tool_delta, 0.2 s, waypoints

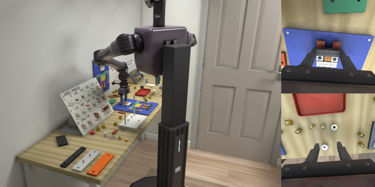R 153 655 2100, 0 100 0, 37 0 93, 47. L -128 732 1855, -1 100 0, 37 0 93, 63. Base. Camera 766, 0 34 94, 100 -1 0

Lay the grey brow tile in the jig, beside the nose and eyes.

R500500500 L500499504500500500491 B500500500
